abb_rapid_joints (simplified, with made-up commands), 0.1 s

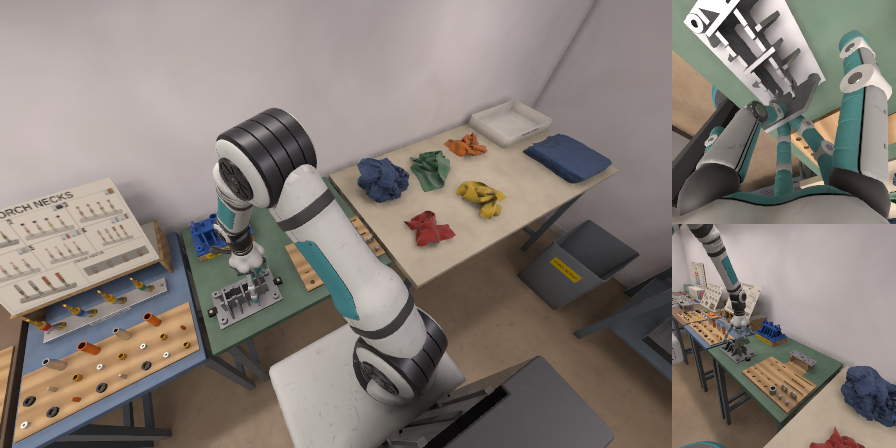R joints -22 38 112 0 30 111, 512 178 929, 0 0 -100, 1 -100 0, 3, tips 0 -7 146, 90 -29 145, 6 8 146, -6 8 146, -90 -29 145. Torso joints 793. Base. Camera 9 152 1733, 54 -30 -79, -48 -88 0
MoveAbsJ [-21.5,38.3,111.9,-0.3,29.6,111.3], v10, fine, tool0;
g_MoveTo 2.6;
Set_thumb [0.0,-7.5,146.2];
Set_index [89.5,-29.0,145.2];
Set_middle [6.0,8.2,146.2];
Set_ring [-5.9,8.4,145.9];
Set_little [-89.8,-29.4,144.9];
Set_torso [793.4];
Set_base [0.0,0.0,0.0];

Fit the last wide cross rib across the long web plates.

MoveAbsJ [-21.8,39.7,111.6,-0.4,28.6,111.6], v60, fine, tool0;
g_MoveTo 12.2;
Set_thumb [0.0,17.5,127.0];
Set_index [89.2,-28.8,145.4];
Set_middle [-7.1,-11.6,129.4];
Set_ring [7.3,-9.9,130.0];
Set_little [-90.1,-29.4,144.9];
